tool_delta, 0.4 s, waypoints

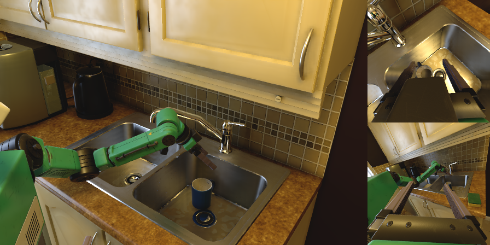R -109 418 336, -1 7 100, 93 38 -2, 80. L 84 654 919, 60 77 19, 29 1 -96, 74. Camera 886, 0 48 88, 100 0 0

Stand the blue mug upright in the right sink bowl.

R500500500 L506500495500500500506
